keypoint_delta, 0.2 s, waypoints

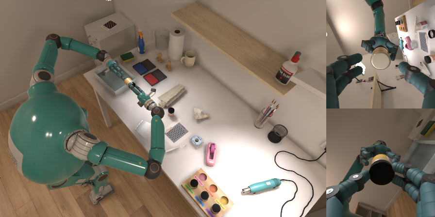R -149 1045 867, -63 1 78, 40 86 31, 33, tips 0 -25 144, 12 26 146, -12 25 146. L -212 1048 937, 63 0 -78, 26 94 21, 59, tips 0 39 145, 12 -38 147, -12 -38 146. Base. Camera 1305, 2 82 57, 100 -3 0

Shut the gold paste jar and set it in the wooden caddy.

R500500500506512505494487495t500530486i500474491m500475491 L506500495501504500499496498t500501500i500500500m500500500 B500500500
